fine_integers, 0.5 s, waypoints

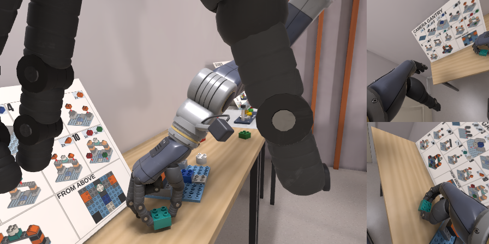R 446 42 30, 0 1 -100, 89 46 0, 27, tips 15 24 124, 25 65 126, 6 66 125, -10 41 65, -21 39 59. L 349 311 259, 0 0 -100, -100 0 0, 96, tips 15 12 123, 21 -106 124, 4 -106 125, -13 -107 122, -28 -104 102. Base. Camera 312 394 296, 21 -94 -26, -98 -21 -5
44642,4234,2970,-16317,-26789,-47,2653,1484,2396,12420,2452,6470,12556,611,6629,12452,-989,4052,6485,-2109,3897,5872,34915,31072,25909,22195,-22198,-11,9600,1503,1198,12309,2111,-10566,12423,400,-10620,12530,-1255,-10689,12155,-2816,-10437,10222,0,0,0

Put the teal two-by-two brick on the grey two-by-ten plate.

44779,1466,11903,-17702,-25942,-85,1078,1890,5981,11046,2158,4567,11858,498,5027,11792,-976,4036,5894,-2001,3901,5448,34900,31055,25927,22198,-22199,6,9600,1502,1198,12309,2111,-10566,12423,400,-10620,12530,-1256,-10689,12155,-2816,-10437,10222,5,-9,2
